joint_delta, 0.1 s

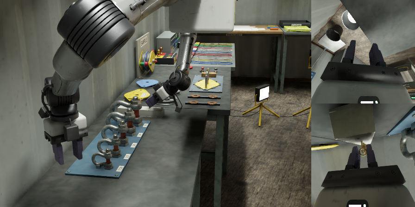R joints 19 69 -100 104 -52 -57 -43, 262 -428 65, 78 -8 -62, 10 99 0, 20. L joints 49 73 -93 120 55 -61 11, 316 367 170, -1 0 -100, -72 -70 1, 38. Torso joints 761. Base. Camera -77 1221 597, 18 -94 -31, -98 -18 -2

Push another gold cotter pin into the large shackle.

R501504500506501500497480 B500500500
